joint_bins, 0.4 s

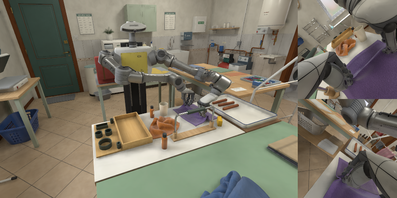R joints 86 1 -82 85 81 -42 1, 452 345 847, -1 3 -100, -17 98 3, 0, tips 17 39 134, 25 54 136, 2 52 135, -11 50 131. L joints 35 58 -19 92 98 -83 -55, 620 375 846, 1 -4 -100, -17 98 -4, 0, tips 16 -36 134, 25 -51 135, 8 -52 135, -11 -51 132. Torso joints 656. Base. Camera 1399 -105 1344, -90 15 -41, 18 98 -3

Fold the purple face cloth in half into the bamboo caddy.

128 128 128 128 128 128 128 0 128 128 127 128 128 128 128 128 128 128 128 128 127 129 128 130 128 128 129 0 128 128 128 128 128 128 128 128 128 128 128 128 128 128 128 128
